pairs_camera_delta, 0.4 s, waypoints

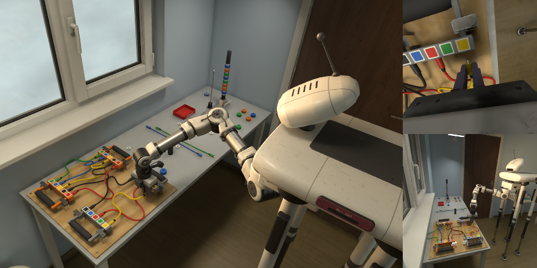R -253 270 1439, -3 77 64, 79 41 -46, 12. Base. Camera 1155, 7 -80 -60

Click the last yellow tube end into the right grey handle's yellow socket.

position x=+0 y=+5 z=+4 rotation rx=-0.4 ry=-0.4 rz=+0.3 grip=-12 | base forward=+0 left=+0 turn_left=+0.0
